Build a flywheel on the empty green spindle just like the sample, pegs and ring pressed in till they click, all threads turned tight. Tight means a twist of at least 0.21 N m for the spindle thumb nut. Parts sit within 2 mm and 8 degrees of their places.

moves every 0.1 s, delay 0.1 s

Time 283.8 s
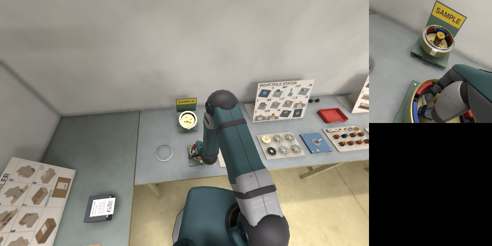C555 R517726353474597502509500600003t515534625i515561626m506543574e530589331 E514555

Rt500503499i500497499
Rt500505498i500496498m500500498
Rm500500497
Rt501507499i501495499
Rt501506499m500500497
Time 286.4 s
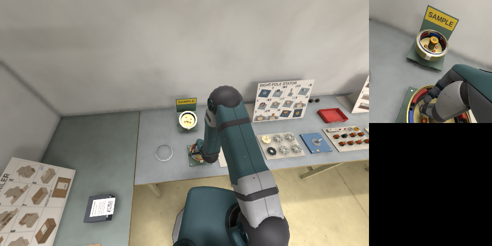C555 R517722353469595504516502599002t515534624i516559625m507543574e530585329 E514555

R500510501
R500509500
R500508501
R500506500
hold
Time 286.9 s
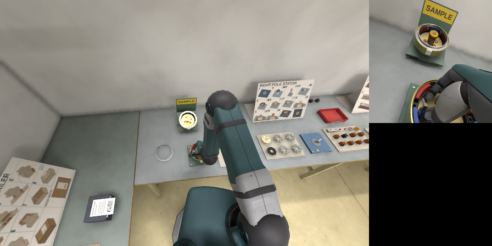C555 R516727354467594505519502598007t515531624i516562625m507543574e530590331 E514555

hold
hold
R501500500500498499500t500504500i500496500
R501500500500497497500
Ri500496500
R500501499500499499500t500503500i500495500
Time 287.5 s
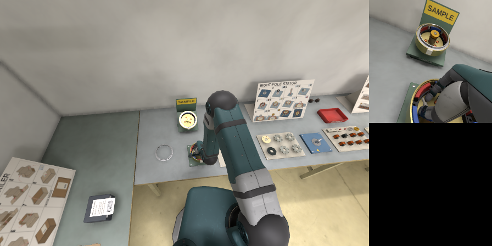C555 R517727354469595504516501599002t515534624i516559625m507543574e530590331 E514555

Rt500503500
Rt500503500i501495500
R500501500t500500501i500499499
Rt500501500i500497499m500500499
Rt500501499m500500498
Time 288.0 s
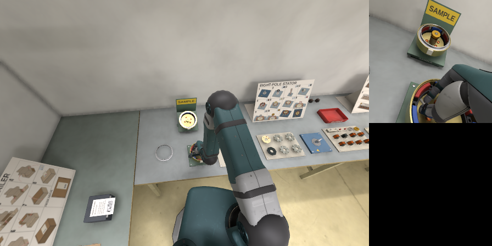C555 R517727354469595504515501599000t515536625i516556626m507543574e530590331 E514555

Rm500500497
hold
R499500500500497498500
R499500500499493495500m500500499
R498500500499490492500t500503499
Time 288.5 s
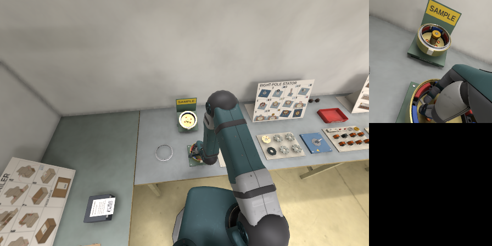C555 R517727353471596503513501599000t515535624i516555625m507543571e530589331 E514555

R498500499499489491500
R498500499499489491500t500502500
R499500499500489492500
R499500499500490493500
R499500500500493495500
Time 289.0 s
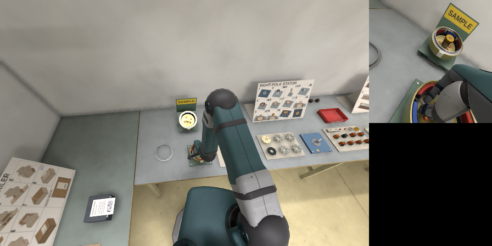C555 R517727353486599498493501600000t515536624i516555626m507544571e529586329 E514555

R499500500500496497500
hold
R500500500500500500500
hold
hold
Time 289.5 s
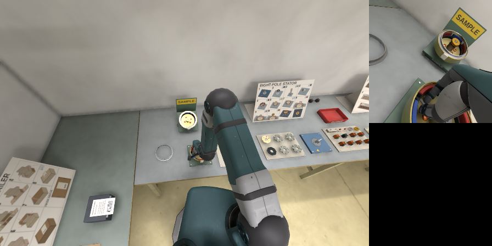C555 R516727353490599497488502599000t515536624i516555626m507544571e528586329 E514555

R501501499500503502500t500501500i500499500
R501501499500506504500t500501500i500501500
R502501499501510507500t500498500i500502500
R503501499502512509500t500496500i500504500
R503501500503511509500
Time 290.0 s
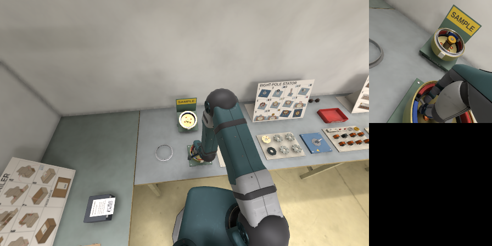C555 R517727353482598499498500600000t515535624i516556626m507543570e529588330 E514555

R502501500502508507500
R501501499501505504500t500497500
R501501500
hold
Rt500497501
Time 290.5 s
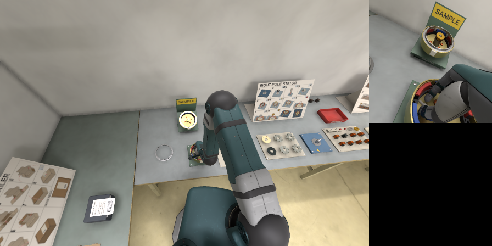C555 R517727353474596504509498600004t515532624i516559626m507543571e530589331 E514555

hold
Rt500497501
hold
R500502499501499500500
R501502498502499499500t500503501i500494500m500500504
Rt500504500
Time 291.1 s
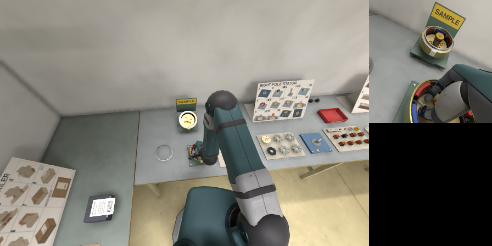C555 R517727353474596505508497600004t515532624i516559626m507543571e529590331 E514555

Rt499504500i500493499
R500502501t499505500i501495499
Rt499501499i501498499
Rt499505498i501495498m500500498
Rt499505498i501495498m500500497
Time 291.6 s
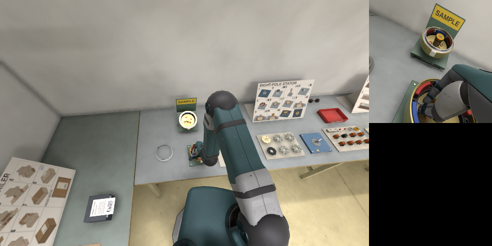C555 R517727353475597505508497600000t517535625i517553626m507543574e530590331 E514555

Rm500500497
Rm500500497
Rm500500497
Rm500500497
Rm500500497
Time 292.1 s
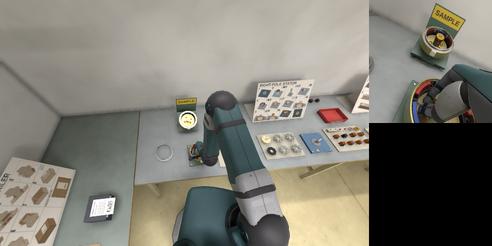C555 R517727353474597505508497600000t516535624i517552625m507544569e530590331 E514555

hold
hold
R500500501
R500498501
R500497501
R501496500t501505499m500501499
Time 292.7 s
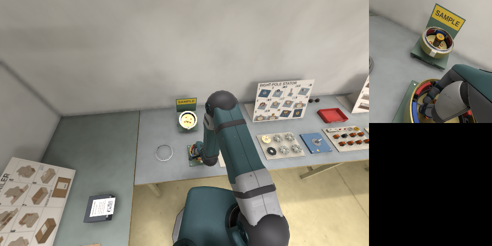C555 R517726352475597505508497600000t515537624i517551625m507544567e530589331 E514555

hold
Rt500501500
Rt500502499i500497499
Rt499503501i499500501m499499508
hold
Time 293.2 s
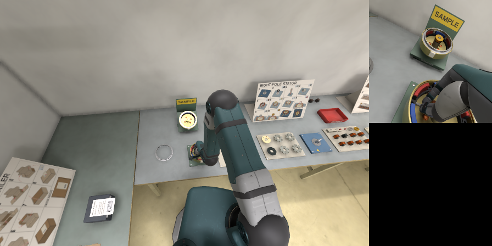C555 R518725353475597505508497600000t515538624i517551625m507544568e530589331 E514555

Rt500504500
Ri500497499m500500502
Rt501505498i501494498m500500498
Ri501495498m501500497
hold
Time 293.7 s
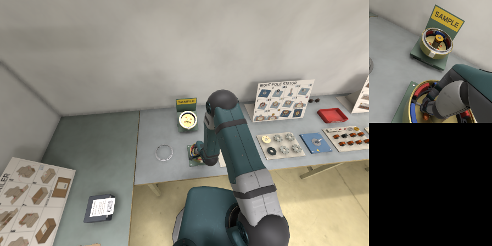C555 R518725353475597505508497600000t515540624i517550625m506543572e530589331 E514555

Rt500502499i500499500
R500499499t500496500i499506501m500500502
Rt500493500i499510500m499500503
Rt500493500
hold
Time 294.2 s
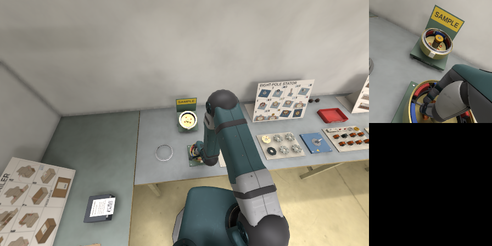C555 R518725352475597505508497600001t515535624i516558626m506543574e530588331 E514555

hold
hold
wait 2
R499500501500497497500
R498501502501493495500
R499502502501493495500
